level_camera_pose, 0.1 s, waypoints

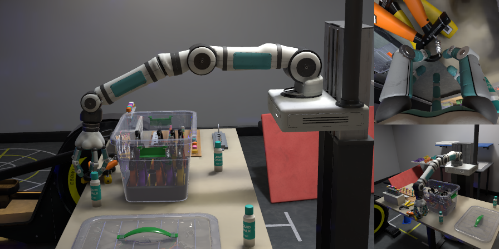R -370 658 1852, -10 99 -7, -11 -8 -99, 51, tips 0 -34 146, 32 -10 147, 19 28 146, -20 27 147, -33 -10 146. Base. Camera 718, -1 26 97, 100 3 0
R407665713490599493489492401051t500500500i500500500m500500500r500500500l500500500 B500500500

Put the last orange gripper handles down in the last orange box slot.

R407672710489599493489492401052l500500501 B500499500
